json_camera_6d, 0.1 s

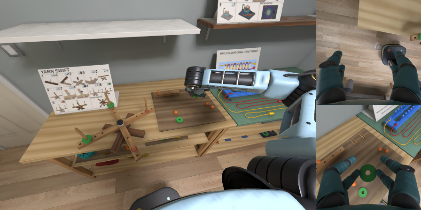R 221 -81 602, 38 9 92, 83 41 -39, 52, tips 19 -34 131, 19 34 131, -19 25 132, -19 -27 132. L -612 136 296, 0 69 72, 94 -24 23, 112, tips 19 66 131, 19 -66 131, -19 -66 131, -19 66 131. Base. Head -19 46. Camera 592, 0 -69 -73
{"right": {"position": [0.221, -0.081, 0.602], "rotation": [0.410, -0.909, -0.077, 0.828, 0.406, -0.386], "gripper": 0.052, "thumb": [0.019, -0.034, 0.131], "index": [0.019, 0.034, 0.131], "middle": [-0.019, 0.025, 0.132], "ring": [-0.019, -0.027, 0.132]}, "left": {"position": [-0.612, 0.136, 0.296], "rotation": [-0.332, -0.683, 0.650, 0.943, -0.240, 0.229], "gripper": 0.112, "thumb": [0.019, 0.066, 0.131], "index": [0.019, -0.066, 0.131], "middle": [-0.019, -0.066, 0.131], "ring": [-0.019, 0.066, 0.131]}, "base": [0.000, 0.000, 0.000], "head": [-0.338, 0.811]}

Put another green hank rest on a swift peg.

{"right": {"position": [0.151, -0.094, 0.589], "rotation": [0.303, -0.952, -0.036, 0.909, 0.300, -0.288], "gripper": 0.052, "thumb": [0.019, -0.034, 0.131], "index": [0.019, 0.034, 0.131], "middle": [-0.019, 0.009, 0.128], "ring": [-0.019, -0.011, 0.128]}, "left": {"position": [-0.612, 0.136, 0.296], "rotation": [-0.332, -0.684, 0.650, 0.943, -0.240, 0.229], "gripper": 0.112, "thumb": [0.019, 0.066, 0.131], "index": [0.019, -0.066, 0.131], "middle": [-0.019, -0.066, 0.131], "ring": [-0.019, 0.066, 0.131]}, "base": [0.000, 0.000, 0.000], "head": [-0.339, 0.811]}
